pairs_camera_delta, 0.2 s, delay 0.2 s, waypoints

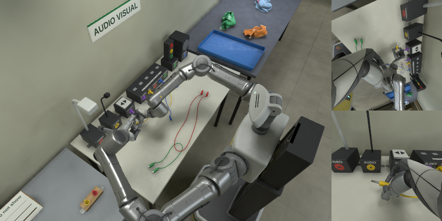R -189 86 1384, -40 77 50, -61 -63 48, 2, tips 18 38 122, 19 62 123, 7 48 68, -11 47 60. L -152 46 1067, 32 -70 64, 2 -67 -74, 11, tips 17 -31 122, 18 -71 123, 7 -47 80, -11 -44 71. Base. Camera 1206, 0 -61 -79

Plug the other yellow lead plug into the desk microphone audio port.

R: position x=+0 y=+0 z=+1 rotation rx=-0.2 ry=+0.4 rz=-0.1 grip=-2 thumb thumb_x=+1 thumb_y=+13 thumb_z=-4 index index_x=+2 index_y=-12 index_z=-6 middle middle_x=+0 middle_y=+0 middle_z=+1 ring ring_x=+0 ring_y=-1 ring_z=+0 | L: position x=+0 y=+0 z=+1 rotation rx=-0.3 ry=-0.1 rz=+0.3 grip=+1 thumb thumb_x=+0 thumb_y=+0 thumb_z=+0 index index_x=+0 index_y=+1 index_z=+0 middle middle_x=+0 middle_y=+0 middle_z=+0 ring ring_x=+0 ring_y=+0 ring_z=+0 | base forward=-23 left=+155 turn_left=-5.5
